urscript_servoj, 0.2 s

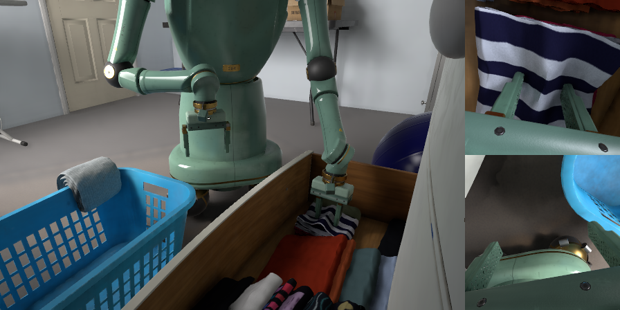R joints 24 26 -52 119 48 -115 95, 347 -120 380, 0 0 -100, 0 -100 0, 110. L joints 42 7 -21 42 33 -56 -27, 508 215 184, 6 -8 -99, -76 -65 1, 47. Torso joints 17. Camera 1236 -246 741, -90 21 -39, 23 97 -1
servoj([0.4115, 0.4552, -0.9102, 2.0688, 0.8423, -2.0016, 1.6498]) # right
rq_move(0) # right
servoj([0.7323, 0.1145, -0.3691, 0.7387, 0.5798, -0.9724, -0.4677]) # left
rq_move(146) # left
set_torso([0.017])

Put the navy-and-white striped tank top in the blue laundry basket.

servoj([0.4119, 0.4547, -0.9099, 2.0687, 0.8433, -2.0031, 1.6502]) # right
servoj([0.7343, 0.1137, -0.3710, 0.7258, 0.5777, -0.9609, -0.4730]) # left
rq_move(168) # left
